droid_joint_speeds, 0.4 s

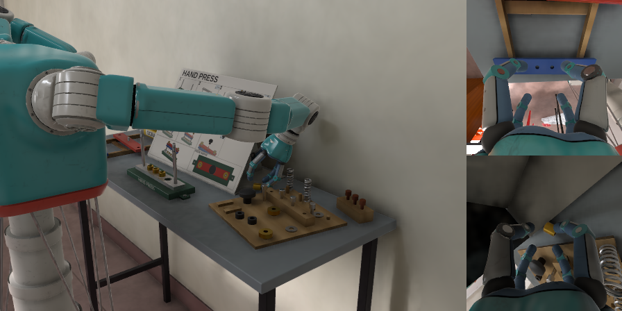R joints 74 38 -70 50 -68 93 -66, 530 -209 38, -37 34 -87, -5 -94 -35, 44, tips 0 -29 123, 28 0 123, 0 29 123, -28 0 123. L joints 98 100 -112 134 -89 65 1, 312 389 86, 0 0 -100, 66 -75 0, 70, tips 0 42 123, 42 0 123, 0 -42 123, -41 0 123. Torso joints 397. Base. Camera -266 -1102 506, 59 74 -32, 78 -62 -1

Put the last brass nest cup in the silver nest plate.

[-0.03, -0.05, -0.01, 0.00, -0.02, -0.06, 0.02, 0.65, 0.000, 0.000, 0.000, 0.000, 0.000, 0.000, 0.000, 0.000, 0.000, 0.000, 0.000, 0.000, 0.00, 0.00, 0.00, 0.00, 0.00, 0.00, 0.00, 0.44, 0.000, 0.000, 0.000, 0.000, 0.000, 0.000, 0.000, 0.000, 0.000, 0.000, 0.000, 0.000, 0.000, 0.000, 0.000, 0.000]
